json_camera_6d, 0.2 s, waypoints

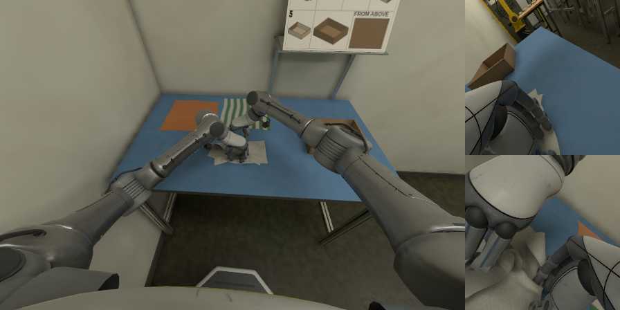R 28 -69 836, -1 65 76, -100 -3 1, 21, tips 15 29 134, 25 65 136, 6 67 135, -11 64 132. L 23 19 763, 3 64 77, -100 1 3, 24, tips 14 -23 134, 25 -65 135, 6 -61 135, -11 -61 132. Base. Head 5 50. Camera 1415, 0 -64 -77
{"right": {"position": [0.028, -0.069, 0.836], "rotation": [-0.033, 0.757, -0.652, -0.999, -0.033, 0.012], "gripper": 0.021, "thumb": [0.015, 0.029, 0.134], "index": [0.025, 0.065, 0.136], "middle": [0.006, 0.067, 0.135], "ring": [-0.011, 0.064, 0.132]}, "left": {"position": [0.023, 0.019, 0.763], "rotation": [-0.010, 0.769, -0.639, -1.000, 0.012, 0.029], "gripper": 0.024, "thumb": [0.014, -0.023, 0.134], "index": [0.025, -0.065, 0.135], "middle": [0.006, -0.061, 0.135], "ring": [-0.011, -0.061, 0.132]}, "base": [0.000, 0.000, 0.000], "head": [0.086, 0.871]}

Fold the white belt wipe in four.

{"right": {"position": [0.030, -0.067, 0.838], "rotation": [-0.034, 0.756, -0.653, -0.999, -0.033, 0.013], "gripper": 0.009, "thumb": [0.016, 0.035, 0.135], "index": [0.025, 0.059, 0.135], "middle": [0.006, 0.062, 0.135], "ring": [-0.011, 0.058, 0.132]}, "left": {"position": [0.023, 0.021, 0.766], "rotation": [-0.010, 0.767, -0.642, -0.999, 0.015, 0.034], "gripper": 0.019, "thumb": [0.014, -0.025, 0.134], "index": [0.025, -0.061, 0.135], "middle": [0.006, -0.056, 0.135], "ring": [-0.011, -0.055, 0.132]}, "base": [0.000, 0.000, 0.000], "head": [0.087, 0.871]}
